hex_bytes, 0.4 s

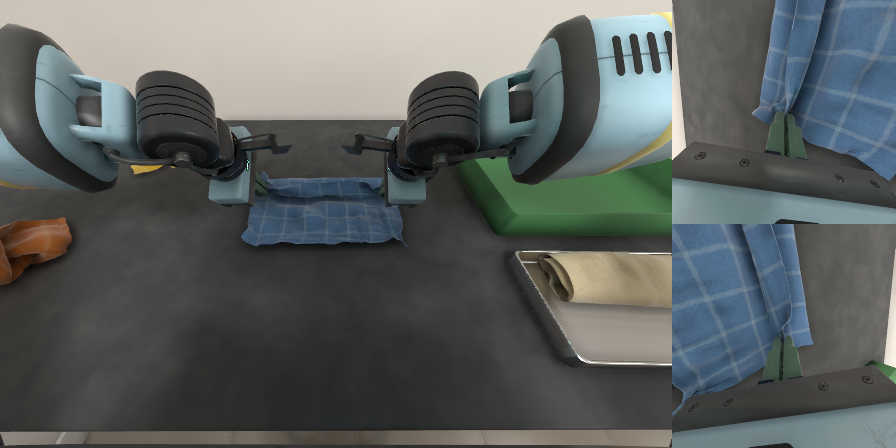R 97 286 341, -6 86 51, 1 -51 86, 2. L -148 284 342, 7 85 52, 1 52 -85, 2. Base. Head 0 49. Camera 313, 0 75 66, 100 0 0

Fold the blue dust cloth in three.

7FE7E68107CA7FF7FEFFF7FE8218148267FE804FFF800800800800800
